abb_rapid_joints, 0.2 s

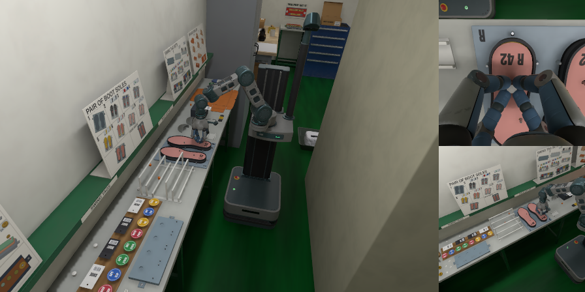R joints 14 50 23 104 0 53 -20, 389 -390 911, 0 0 -100, 71 -70 0, 11, tips 0 -15 157, 15 0 157, 0 15 157, -16 0 157. Torso joints 579. Base. Camera 1790 -31 1855, -81 -14 -56, -20 98 5
MoveAbsJ [14.3,50.2,23.3,103.9,-0.3,52.7,-19.6], vmax, fine, tool0;
g_MoveTo 11.3;
Set_thumb [0.0,-15.0,156.7];
Set_index [15.1,0.0,156.6];
Set_middle [0.0,15.3,156.8];
Set_ring [-15.6,0.0,156.6];
Set_torso [579.0];
Set_base [0.0,0.0,0.0];

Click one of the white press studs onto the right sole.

MoveAbsJ [14.3,49.7,24.2,103.5,0.5,52.4,-19.7], vmax, fine, tool0;
g_MoveTo 0.0;
Set_thumb [0.0,1.0,148.7];
Set_index [-6.9,-1.0,143.6];
Set_middle [0.0,-9.7,141.8];
Set_ring [7.4,-1.0,142.6];
Set_base [0.1,0.0,0.0];
